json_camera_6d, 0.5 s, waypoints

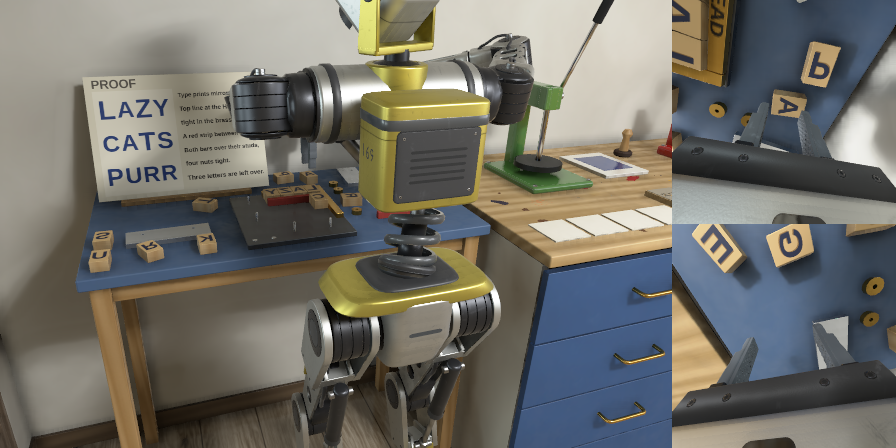R 140 -175 1414, -1 91 40, -97 9 -23, 74. L -75 -171 1439, -1 92 40, -41 -36 84, 40. Base. Camera 490, 1 -91 -41
{"right": {"position": [0.140, -0.175, 1.414], "rotation": [0.241, 0.396, -0.886, -0.970, 0.086, -0.225], "gripper": 0.074}, "left": {"position": [-0.075, -0.171, 1.439], "rotation": [-0.913, 0.154, -0.378, -0.408, -0.364, 0.837], "gripper": 0.040}, "base": [0.000, 0.000, 0.000]}

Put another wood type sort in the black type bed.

{"right": {"position": [0.140, -0.175, 1.414], "rotation": [0.236, 0.397, -0.887, -0.972, 0.086, -0.220], "gripper": 0.074}, "left": {"position": [-0.076, -0.172, 1.445], "rotation": [-0.883, 0.183, -0.433, -0.470, -0.365, 0.803], "gripper": 0.040}, "base": [0.000, 0.000, 0.000]}
